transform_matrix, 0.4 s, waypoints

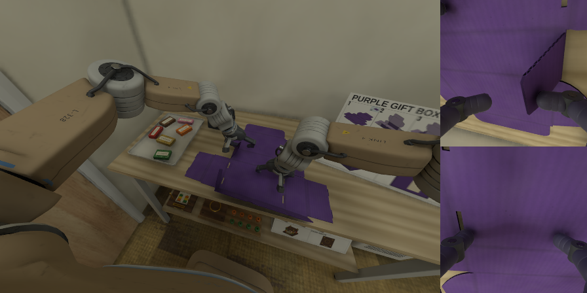R 496 -57 18, 38 7 -92, -10 99 3, 81, tips 0 -49 146, 0 49 147. L 567 83 63, 39 -34 -86, 15 94 -31, 41, tips 0 29 130, 0 -28 131. Base. Head 19 45. Camera 102 27 520, 67 23 -71, 33 -94 0
right matrix: -0.918 -0.099 0.384 0.496 -0.079 0.995 0.067 -0.057 -0.388 0.032 -0.921 0.018; gripper: 0.081; thumb: 0.000 -0.049 0.146; index: 0.000 0.049 0.147
left matrix: -0.911 0.148 0.386 0.567 0.009 0.941 -0.339 0.083 -0.413 -0.305 -0.858 0.063; gripper: 0.041; thumb: 0.000 0.029 0.130; index: 0.000 -0.028 0.131
base: 0.000 0.000 0.000
head: 0.338 0.786

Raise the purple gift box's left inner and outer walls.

right matrix: -0.922 -0.107 0.372 0.494 -0.099 0.994 0.041 -0.058 -0.374 0.001 -0.927 0.004; gripper: 0.066; thumb: 0.000 -0.042 0.146; index: 0.000 0.038 0.147
left matrix: -0.946 0.088 0.312 0.538 0.011 0.970 -0.241 0.164 -0.324 -0.225 -0.919 0.080; gripper: 0.040
head: 0.336 0.786
